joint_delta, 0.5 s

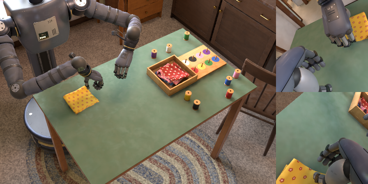R joints 64 11 -65 96 72 -86 -14, 448 69 62, -1 -21 -98, 1 98 -21, 24, tips 15 27 124, 21 66 126, 4 66 125, -13 67 121, -27 69 110. L joints 51 53 -34 107 88 -83 -21, 505 221 133, 0 0 -100, -46 89 0, 41, tips 15 -19 124, 21 -75 125, 4 -75 125, -13 -75 122, -27 -77 110. Torso joints 643. Base. Camera 1472 -431 1310, -51 41 -75, 59 81 4

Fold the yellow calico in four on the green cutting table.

R497535524551475508577505t500497500i500503499m500503500r500503500l500503500 L500500500500500500500499t500501500i500501500m500500500r500500500l500500500 B500500500
